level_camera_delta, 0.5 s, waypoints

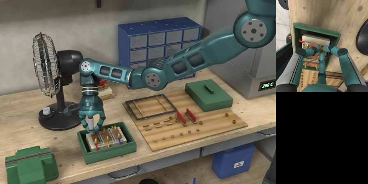R -162 753 930, 0 100 0, -7 0 100, 10, tips 0 -13 152, 11 7 152, -12 7 152. Base. Camera 833, 1 53 85, 100 -2 0

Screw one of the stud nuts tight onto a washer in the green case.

R500502500500530500490t500510495i489493494m512492493 B500500500
